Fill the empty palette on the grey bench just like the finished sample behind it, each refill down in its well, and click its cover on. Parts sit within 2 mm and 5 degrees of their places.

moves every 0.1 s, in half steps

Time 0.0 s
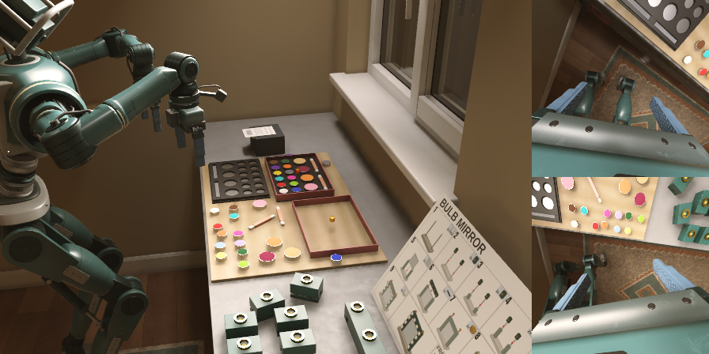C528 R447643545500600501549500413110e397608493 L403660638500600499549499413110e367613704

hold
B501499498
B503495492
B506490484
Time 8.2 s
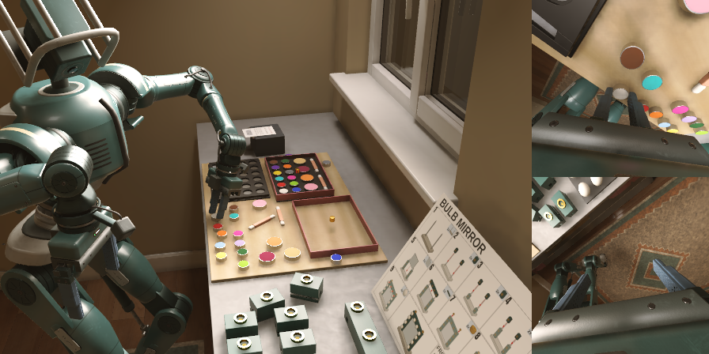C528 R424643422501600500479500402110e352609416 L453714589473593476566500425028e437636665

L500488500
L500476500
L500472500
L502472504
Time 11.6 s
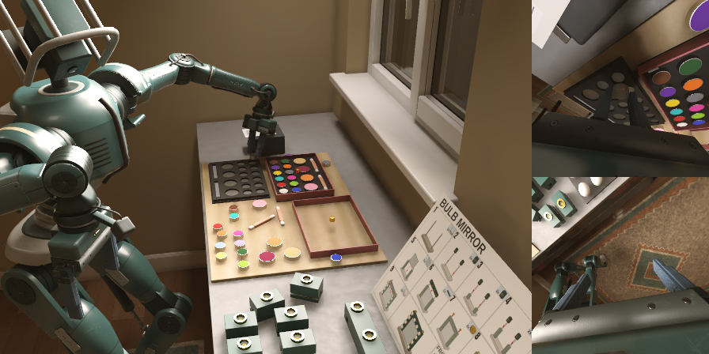C528 R424643422501600500479500402110e352609416 L479705673478593472579500439028e422628674

L492508516
L492514512
L498518503
L501518498
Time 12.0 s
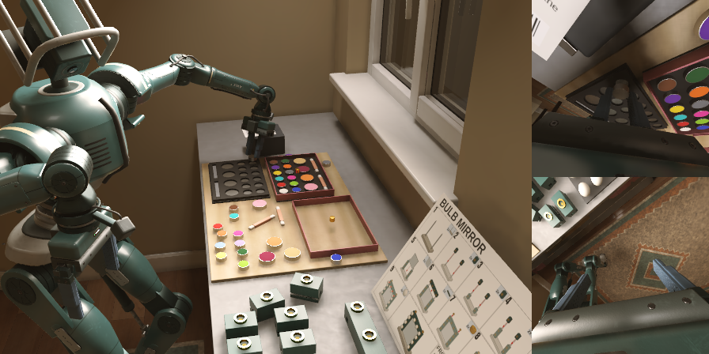C528 R424643422501600500479500402110e352609416 L478708675478593472579500439028e423628674

L501516498
L500512500
L499510502
L500508500
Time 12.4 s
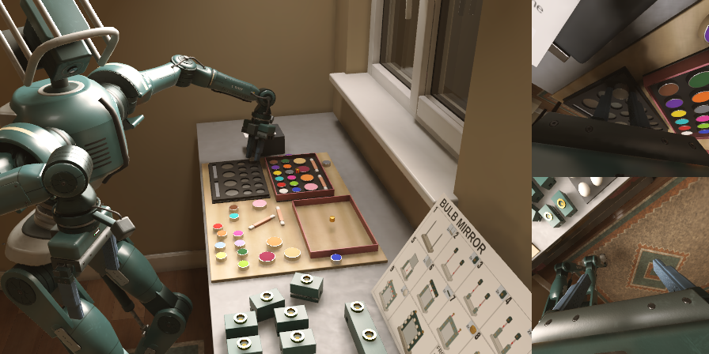C528 R424643422501600500479500402110e352609416 L478711675478593472579500439028e424629674

L500506500
L500504500
hold
hold
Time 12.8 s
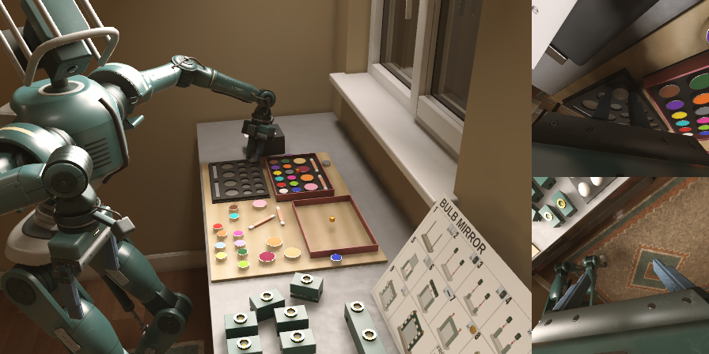C528 R424643422501600500479500402110e352609416 L478712675478593472579500439028e424629673

L500500500500500500509
L500498500
hold
L500496500
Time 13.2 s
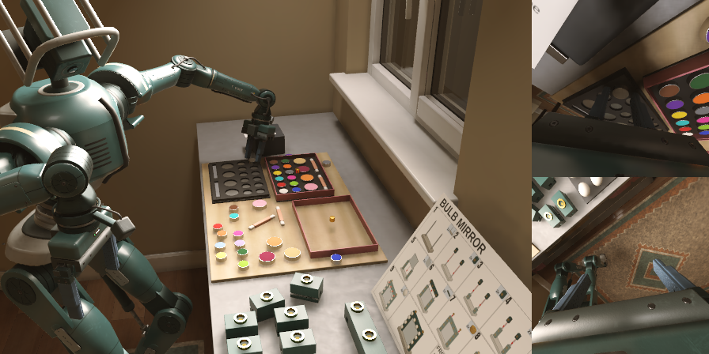C528 R424643422501600500479500402110e352609416 L478712675478593472579500439037e424629673

L500488500
L500482500
L500478500
L501476498500498500540
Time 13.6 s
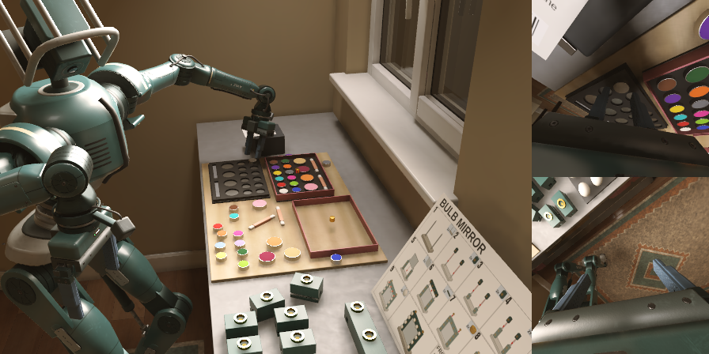C528 R424643422501600500479500402110e352609416 L478707675478593472579500439037e423628674

L505480489502490497540
L508488474505480496540
L512492464507472497540
L514494457507468497540
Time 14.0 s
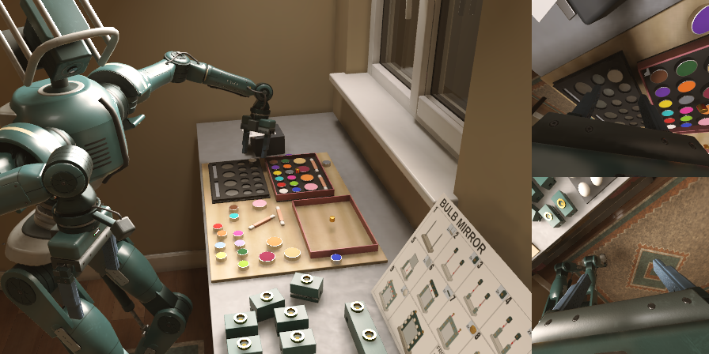C528 R424643422501600500479500402110e352609416 L480705670484595472587500450066e419626676

L515496455508464496540
L516498453509464497535
L514500454509464497500
L514502454509464497500
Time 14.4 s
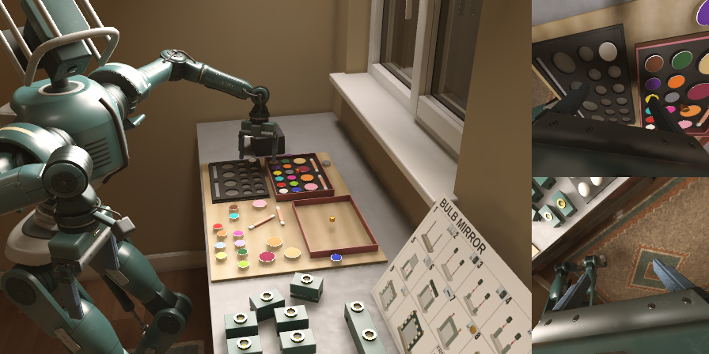C528 R424643422500600500479500402110e352609416 L483704660494597475597500475102e416625677

L515500455508466498500
L515500455508466498500
L514500454510464499500
L513500456509464501500
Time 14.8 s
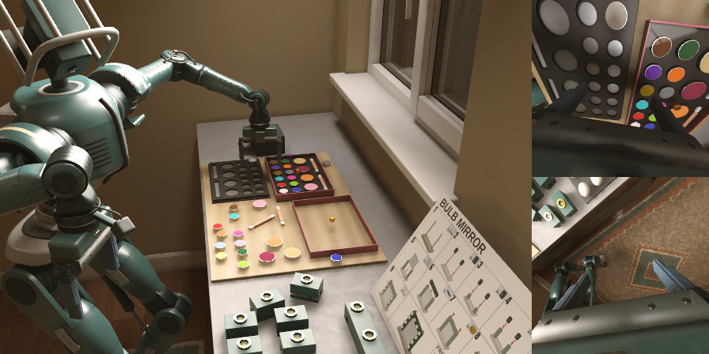C528 R424643422501600500479500402110e352609416 L487704649501598482600500505110e417625676

L513500456509464501500
L513502456509464501500
L513502456509464501500
L514500457509464504500
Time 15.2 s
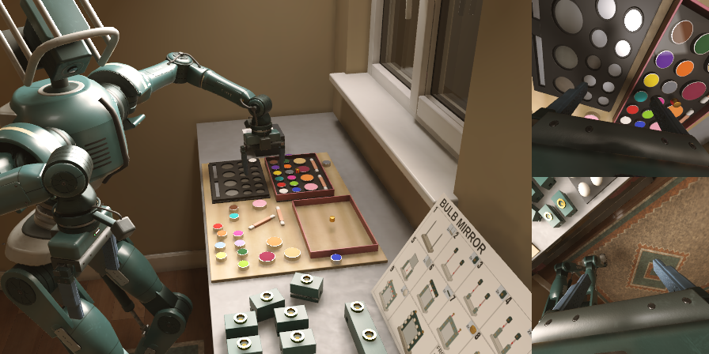C528 R424643422501600500479500402110e352609416 L489705640504599489596500529110e421627675

L513500456509464504500
L511500454509464504500
L513500456509464504500e538502482
L513500456507464504500
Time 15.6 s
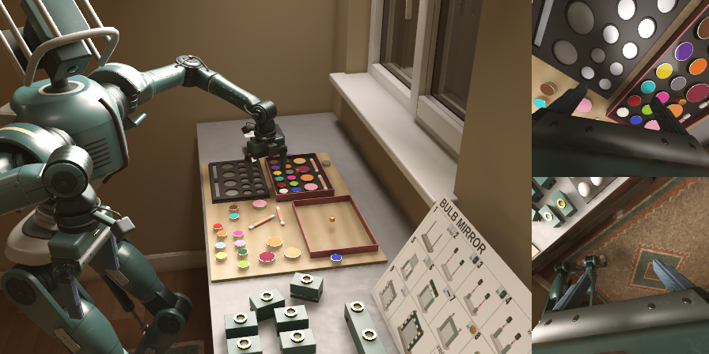C528 R424643422501600500479500402110e352609416 L492705629502600497583500556110e429629671

L511500454507466504500
L510500456508466506500
L511500454507464507500
L511500454506464506500
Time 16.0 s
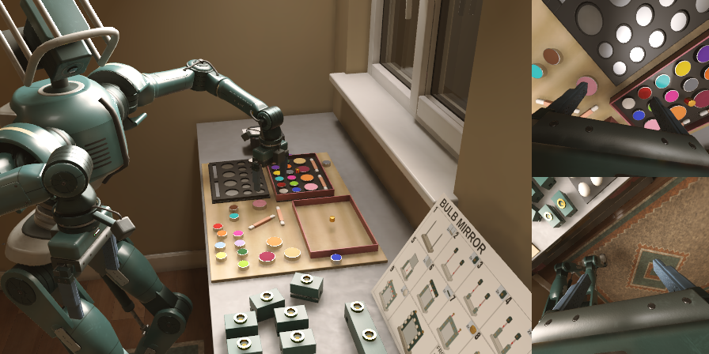C528 R424643422501600500479500402110e352609416 L494705619497600502565500576110e439630665

L509500453506464506500
L509498453504464508500
L509498453504466508500
L509500453504466508500
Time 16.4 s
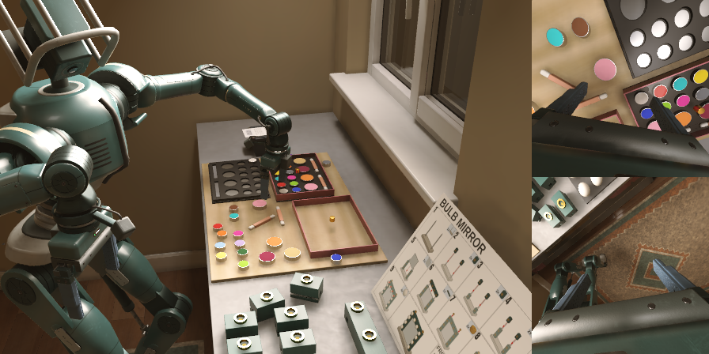C528 R424643422501600500479500402110e352609416 L496704608491599504542500591110e447632657

L510500452504464508500
L510500452503464509500
L509500453502466508500
L509500453502466508500
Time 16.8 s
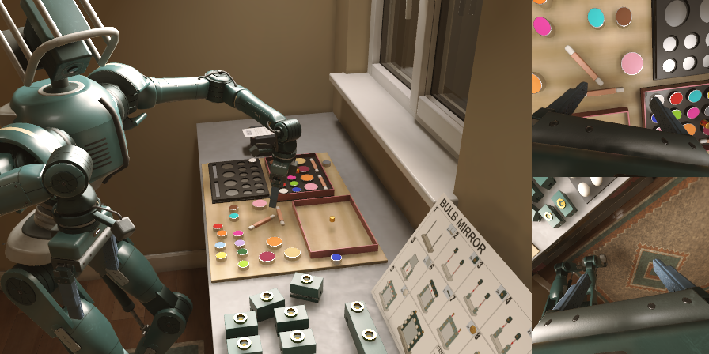C528 R424643422501600500479500402110e352609416 L498704598483599503516500599110e454635649

L508500455502464508500
L508500459502466508500
L505500467500472507500
L504502476498478506500
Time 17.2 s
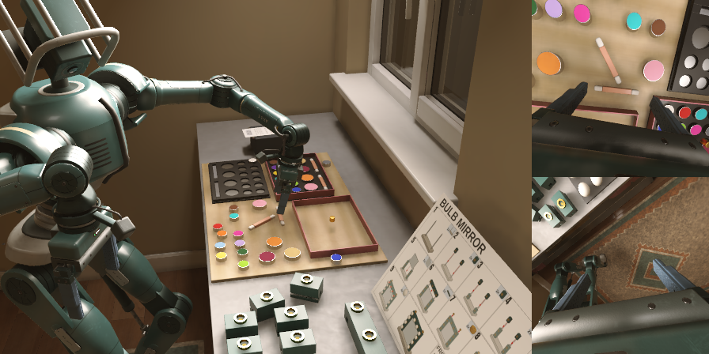C528 R424643422501600500479500402110e352609416 L500704589477597498492500600110e459636642

L502508487498488503500
L501514496500496500500
L500512500
L502508501
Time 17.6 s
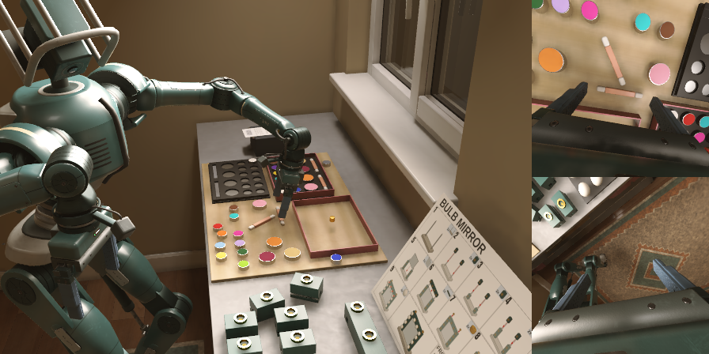C528 R424643422501600500479500402110e352609416 L500707588476597497488500599110e459638640

hold
hold
L500500500
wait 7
L499512502500496500500
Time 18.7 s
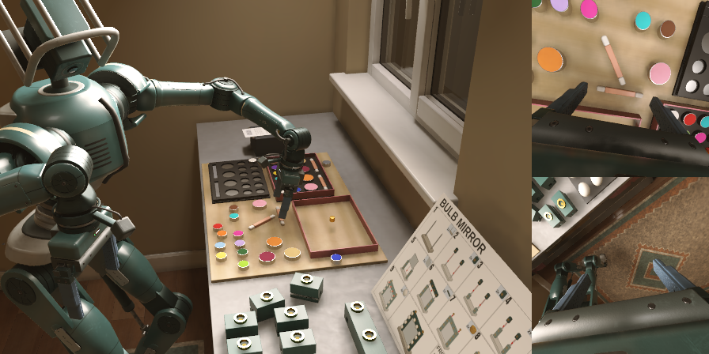C528 R424643422501600500479500402110e352609416 L500707588476597497488500599110e459638640

L501526503500492500500
L501530503
L499528502
L500520500
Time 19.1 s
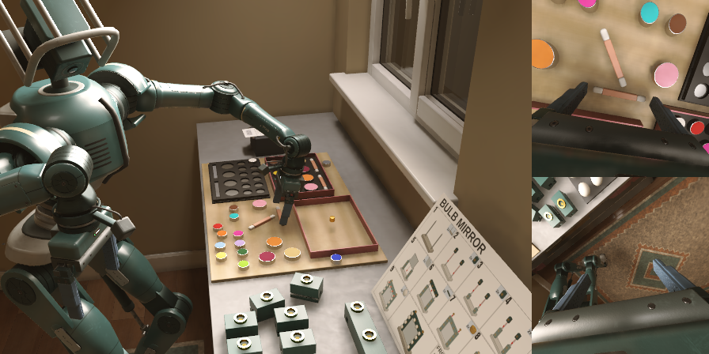C528 R424643422501600500479500402110e352609416 L500713589476597496485500599110e459640640

L500512500
L498506499
hold
hold
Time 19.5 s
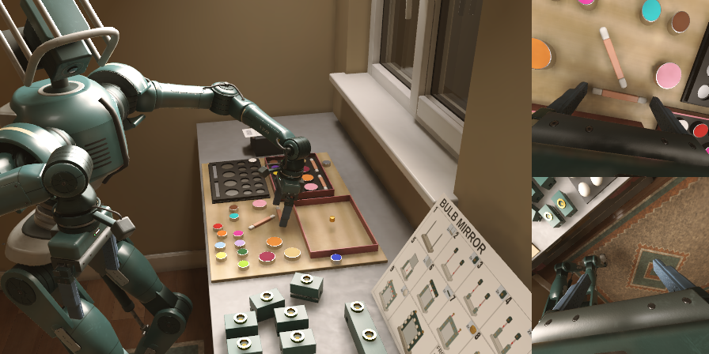C528 R424643422501600500479500402110e352609416 L500715589476597496485500599110e459641639

L500500500500500500486
hold
hold
hold
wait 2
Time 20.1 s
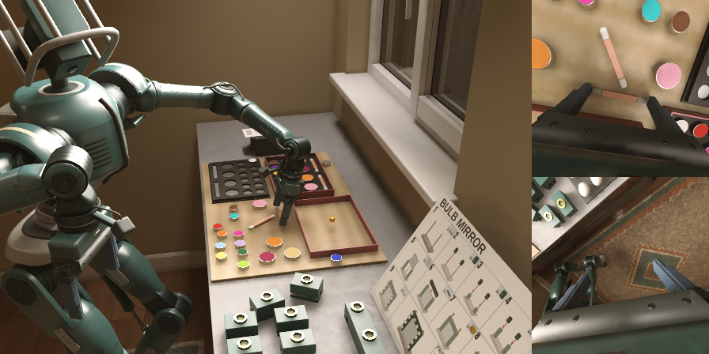C528 R424643422501600500479500402110e352609416 L500715589476597496485500599099e459641639

L500482500
L500464500
L500456500
L498460503
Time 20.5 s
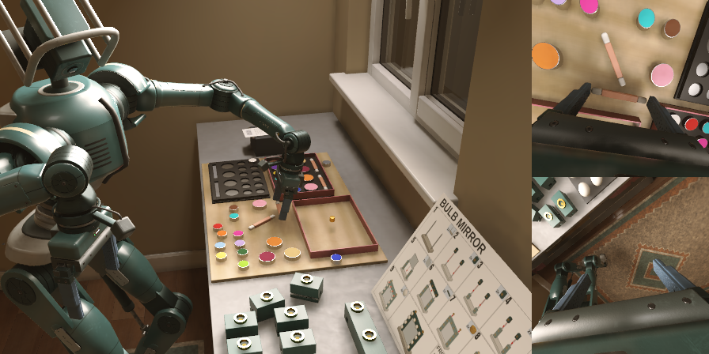C528 R424643422501600500479500402110e352609416 L500708589476597496485500599099e459639641

L483474522
L467486546e474480547
L451494566
L440498576
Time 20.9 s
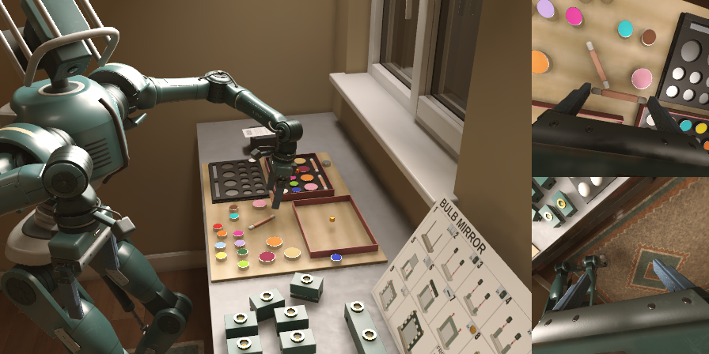C528 R424643422501600500479500402110e352609416 L493704598477597496485500599099e453635650

L437500581
L438500583
L438500583
L437500581
